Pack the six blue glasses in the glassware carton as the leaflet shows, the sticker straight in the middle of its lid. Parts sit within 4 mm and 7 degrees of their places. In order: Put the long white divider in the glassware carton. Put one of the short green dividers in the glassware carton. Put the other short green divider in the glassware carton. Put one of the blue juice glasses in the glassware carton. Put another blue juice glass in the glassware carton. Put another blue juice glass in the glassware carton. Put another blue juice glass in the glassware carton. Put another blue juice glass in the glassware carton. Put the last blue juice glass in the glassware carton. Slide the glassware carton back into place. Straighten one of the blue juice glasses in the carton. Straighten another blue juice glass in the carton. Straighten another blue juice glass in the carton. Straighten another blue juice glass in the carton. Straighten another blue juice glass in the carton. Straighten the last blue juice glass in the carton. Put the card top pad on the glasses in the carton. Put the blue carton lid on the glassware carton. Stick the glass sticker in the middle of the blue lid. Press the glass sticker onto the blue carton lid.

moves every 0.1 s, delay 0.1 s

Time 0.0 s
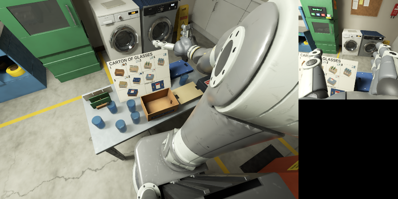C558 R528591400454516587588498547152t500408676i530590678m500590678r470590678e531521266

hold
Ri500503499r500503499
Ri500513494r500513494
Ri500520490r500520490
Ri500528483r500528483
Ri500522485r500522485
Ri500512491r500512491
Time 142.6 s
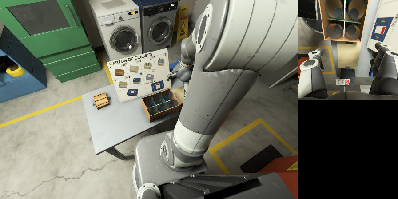C558 R547650365500600501460499592152t500411676i530588678m500587678r470588678e532523287

hold
hold
hold
hold
Rt500499500i500506498r500506498
Rt500498500i500515493m500502501r500519492
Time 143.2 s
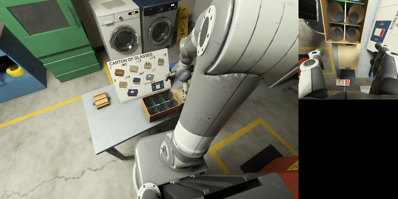C558 R545649364500600500460500592152t500411676i530588678m500587678r470588678e532522285

Rt500497500i500526487r500524488
Ri500524487m500502500r500525486
Ri500518489m500501500r500517489
Ri500513490r500513490
Ri500509493
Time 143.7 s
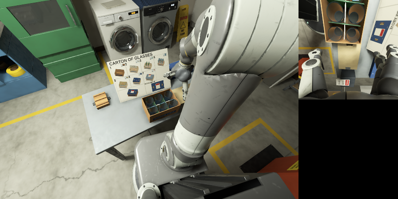C558 R545649364500600500460500592152t500407676i530616664m500590678r470618663e532522285

hold
Rt500501500m500501499
Rt500494496m500494501
Rt500512505m500482506
Rt500527509m500482505
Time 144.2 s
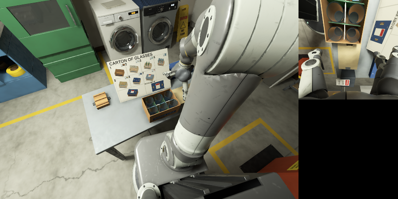C558 R545649364500600500460500592152t500406675i530625657m500588678r470621661e532522285

Rt500527509m500482504
Rt500527507m500482503
Rt500522504m500482502
Rt500518502m500482501
Rt500513501m500482501
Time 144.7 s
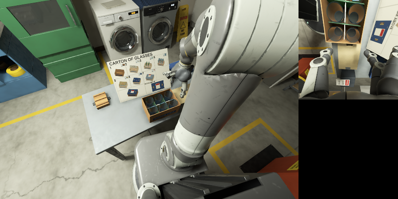C558 R545649364500600500460500592095t500441686i530625657m500559685r470621661e532522285

Rt500510500m500482500
Rt500510499m500482499
Rt500510498m500482498
Rt500510498m500486498
R499500499500499500500t500511497m500489497
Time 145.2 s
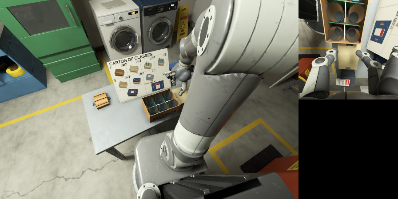C558 R545649364500600500460500592052t500457685i530625657m500532684r470621660e532522285

R490500496499494501500t500511496m500493497
R479500492498488503500t500511496m500495497
R468501488497482505500t500511495m500495497
R461502485497478507500t500510495m500496498
R457503483498475509500t500509495m500497498
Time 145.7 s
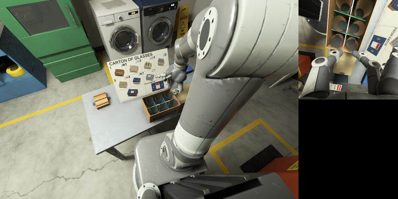C558 R534649360495600496442500581025t500472680i530625657m500521679r470621660e531522283

R456505483498474510500t500505497
R458508483498475510500
R461511485499477509500
R469511488500482508500
R478510491500487506500
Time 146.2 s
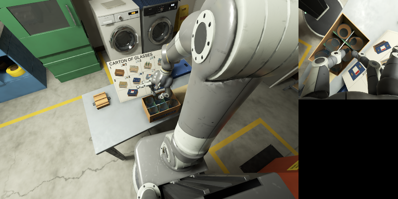C558 R511653351482598488412489547016t500479676i530625657m500518678r470621660e529522283

R489506496500493504500
hold
hold
hold
R501510500t500502499m500497499
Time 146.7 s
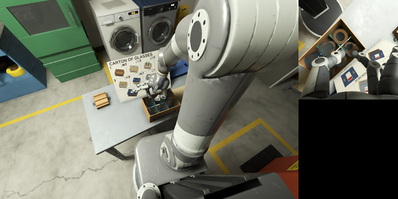C558 R507655349479597487409485539016t500479676i530625657m500518678r470621660e528522285

R502520500t500507497i500497502m500489496r500501499
R502521501t500503499i500499500m500496499r500503497
R501515500500499500500t500508497i500496503m500489496r500501499
R501511500t500497501i500502498m500505502r500505496
R501510500t500498502
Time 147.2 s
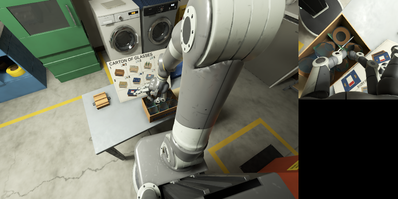C558 R508664349479597486409485538001t500485674i530622659m500509675r470620661e527524292

R500509500t500496502
R500508500
R500505500
Rm500501501
hold
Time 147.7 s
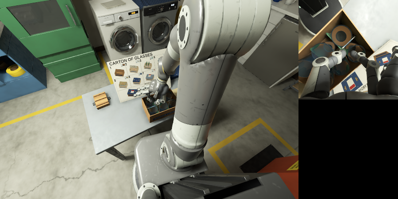C558 R508668349479597486409485538012t500481676i530624657m500517678r470625657e526525296

hold
Rt500504500m500495500
hold
Rt500504500m500494500
Rt500504500m500495500
Rt500504500m500495500
Rt500504500m500495499
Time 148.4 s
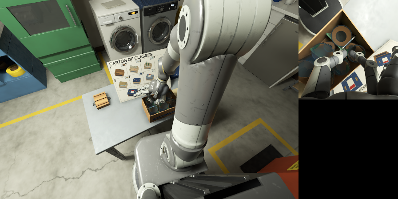C558 R508668349479597486409485538003t500485676i530624657m500511678r470625657e526525296

Rt500502499m500495498
Rt500509496i500497503m500484492r500496503
R501500500501500503500t500515492i500495505m500475486r500493506
R501500500503500508500t500517491i500492506m500472484r500493506
R501499499503500508500t500517492i500492506m500473485r500492506
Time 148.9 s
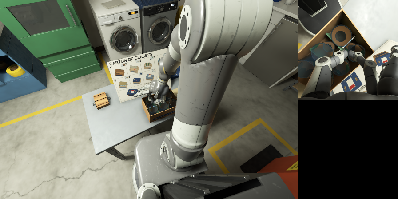C558 R508668349475596487409482538000t500488675i530621660m500508677r470620661e527525296

R501497500502500504500i500492506r500492506
R499497499i500492505r500492506
R498498497i500492505r500492505
R498499496i500492505r500492505
R498500495i500492505r500493504
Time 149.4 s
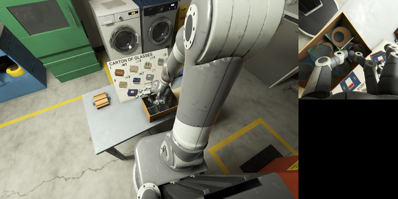C558 R507667349470595490410476537000t500488675i530608669m500508677r470608670e528524294

R498501496i500492504r500492504
R499502498i500492504
R500502500i500493504r500494503
Ri500495503r500494503
hold
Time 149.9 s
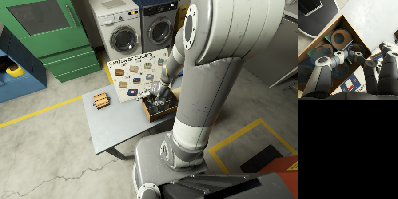C558 R507668347470595490410476537000t500488675i530597675m500508677r470598675e528524294

hold
Rt500501500i500511494m500505500r500511494
Rt500501500
Rt500501500i500511494m500505500r500511494
Ri500511493m500505499r500511493
Ri500511493m500505499r500511493
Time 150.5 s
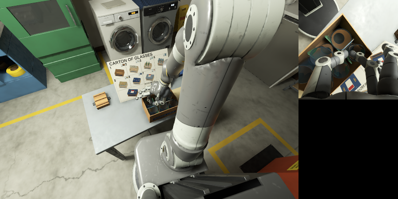C558 R507668347470595490410476537002t500489675i530606671m500513678r470605671e528524294

Rt500499500i500511492m500505499r500511492
Rt500499500i500510492m500507501r500510492
Ri500510492m500507501r500510492
Ri500506495m500505501
Rt500501500i500505496r500505496
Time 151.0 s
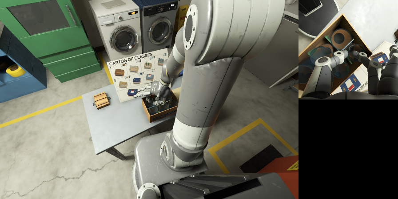C558 R507668347470595490410476537010t500488675i530622659m500521677r470621660e528524294

hold
Rr500501498
Rr500501498
R499498500498500495500i500500499r500503497
R499494500496500491500i500501499r500504496
R499486500497500493500i500502498r500504496
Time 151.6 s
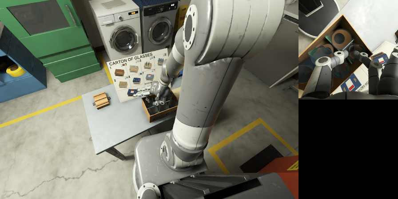C558 R507668347473596489410479538012t500488675i530626655m500524678r470623658e528524294

R500478500r500503497
R501471500r500504496
R501471500500498500500m500501500r500504496
R501482498501488499500m500502500
R502493497502476498500
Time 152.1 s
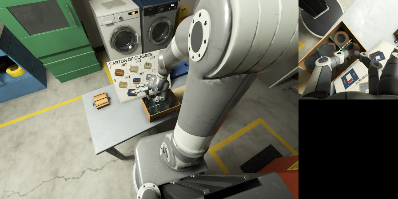C558 R507655347479597486408485537012t500489675i530627655m500524678r470626655e529522284

R502498496502471498500m500502500
R502499496502471498500
R502500496501471498500
R502500496500470499500
R502500496499470499500
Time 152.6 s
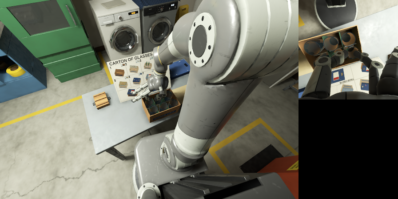C558 R509653345490598482402488487014t500489675i530627655m500526678r470626655e528522283

R503501495499471499500
R503502495498471499500
R502503496497471500500
R501504497497471500500
R501504497497473500500
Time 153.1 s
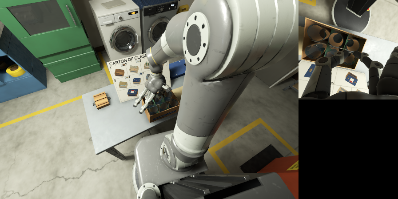C558 R510654343503597477424487436015t500489675i530627655m500526678r470627655e527522285

R501502498498484500500
R501501500499495500500
hold
hold
R499511500t500492501i500498502m500496500r500498502
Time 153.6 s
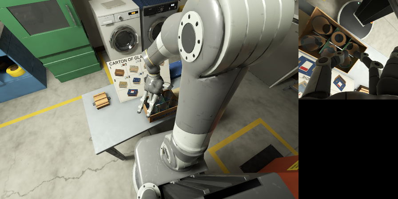C558 R511655342509597476444485419015t500489675i530627655m500526678r470627655e525523287

R499521500t500493501m500497500
R499520500t500499499i500496503m500493498r500497502
R500515499t500497500i500499501m500498500r500499500
R500511499m500496500r500501499
R500510500m500498501
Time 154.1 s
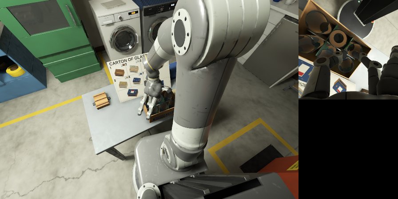C558 R510663342509597476443485419014t500484675i530624658m500521677r470623658e524525294

R500509501m500496501
R501508500t500503499i500499501m500496499r500499501
R500505500t500510496i500496503m500485494r500494505
R500501500t500499500i500499500m500499500r500499500
Ri500501499r500501499
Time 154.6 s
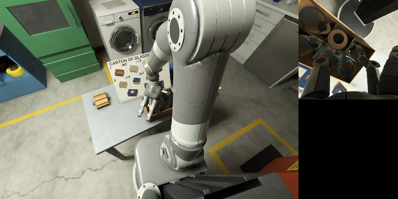C558 R510668342509597476443485419007t500484675i530624658m500515676r470624658e522526297

Rt500494502m500506503
hold
Rt500503501m500497501
R500500500m500495500
Rt500505500m500495500
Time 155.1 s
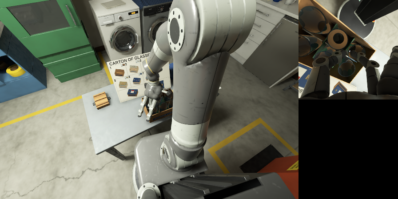C558 R510668342509597476443485419010t500482676i530625657m500516678r470625657e523526297

Rt500505500m500494500
Rt500505500m500495500
Rt500505500m500495500
Rt500504498i500499501m500493497r500499501
Rt500510495i500495504m500483491r500493506
Rt500516491i500493506m500473485
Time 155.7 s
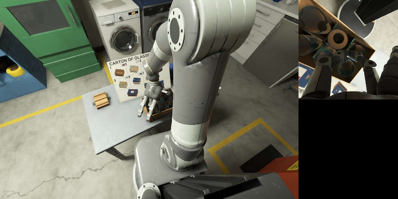C558 R510668342509597476443485419000t500487677i530625657m500510679r470625657e523526297

Rt500518491i500493506m500473484r500492506
Rt500518491i500492506m500472484r500492506
Ri500492506m500472485r500492506
Ri500492506r500492505
R500500501496500503500i500492505r500492505e497503507
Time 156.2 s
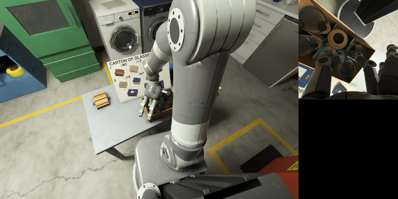C558 R510668342509597476443485419000t500489675i530614666m500508678r470613666e523526297

R501500501492500506500i500492505r500492505
R501499501494500504500r500492505
R500497500i500494503r500492505
R499497498i500495503r500493504
R499498497
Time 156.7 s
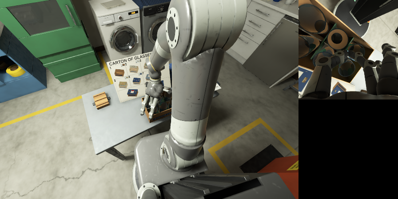C558 R510667342504595469444476420000t500489675i530604672m500509678r470601673e522527300

R500499496499500500500i500496502
R499500496
R499502498
R500503499
Ri500498500
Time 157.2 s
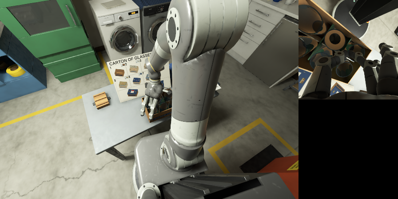C558 R510667340504595468444475421000t500489675i530598675m500509678r470597676e522527300

hold
Ri500498501
hold
Rt500501500i500507497m500497497r500508495
Rt500501500i500512494m500505500r500511494
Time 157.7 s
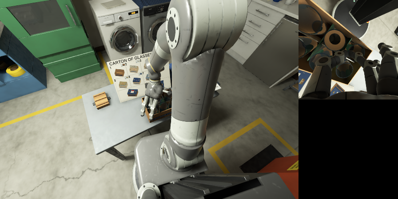C558 R510668340504595468444475421000t500489675i530596676m500509678r470597676e522527300

Rt500501500r500511493
Ri500511493m500505499r500511493
Ri500511493m500505499r500511493
Ri500511492m500505499r500511492
Rt500500499i500510492m500507501r500510492
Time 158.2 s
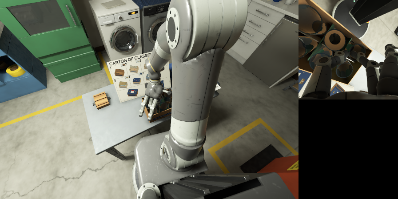C558 R510668340504595468444475421004t500489675i530614666m500516677r470616665e522527300

Rt500499500i500504497m500508501r500504497
Rm500506501
Rr500504497
Ri500504497r500504496
Ri500504496r500504496
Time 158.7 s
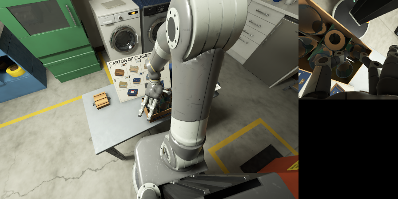C558 R510668340504595468444475421013t500488675i530620661m500524678r470622659e522527300

Rt500501500i500504496
R500500500501500500500r500504496
R500498500505500497500i500504496
R500494500508500495500
R499485499506500496500
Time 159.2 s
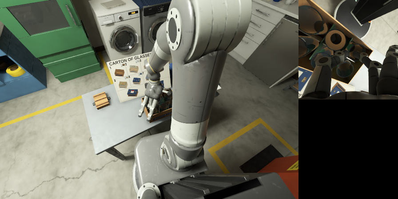C558 R510667340506596473444481420012t500489675i530620661m500525678r470621660e522526298

R500477500i500504496r500504496
R500472500i500504496
R500470500500502500500i500504496m500501500
R502475503501513499500i500504496r500504496
R506481506502524499500i500504496m500502500
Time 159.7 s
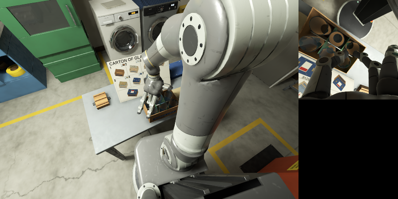C558 R510654340508597477440486421013t500489675i530618663m500525678r470620661e526523286

R509488510503529500500i500504497r500504496
R511493513503530500500r500504496
R512497514502530500500r500504496
R512500515501529501500i500504497r500504496
R513502515500529501500i500504496r500504496
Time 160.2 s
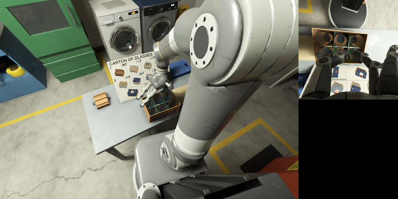C558 R515649347496598480407489464014t500489675i530620661m500527678r470619662e529522282

R513504514500529501500r500504496
R511507513500529501500i500505496r500504496
R511510512499529502500r500504496
R510512512498529502500r500504497
R510512511497527502500
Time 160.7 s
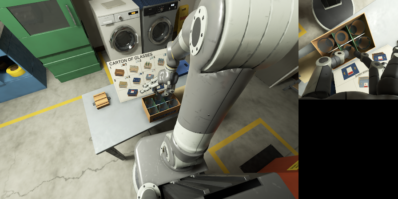C558 R521653354483597484403486519014t500489675i530626656m500527678r470617664e529523288

R505507505498516501500
R502502501500505500500r500504497
Rr500504496
hold
R500502500t500492501i500499501m500496500r500503497
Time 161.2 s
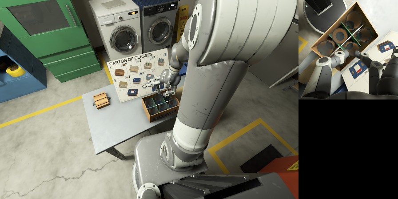C558 R523655356479597486409486539014t500489675i530626656m500527678r470622659e530524292

R500511499m500495500
R500519499m500495500
R500520500501499501500m500495500
R500515500m500495500
R500511499t500501499i500499501m500498499
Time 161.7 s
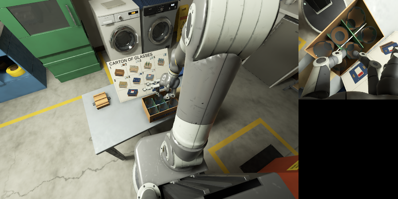C558 R523663356478597486409485538016t500482676i530625657m500521678r470624657e529525296

R500510499t500499500m500497500
R500509500
R500508500t500499500
R500505500
Ri500500499
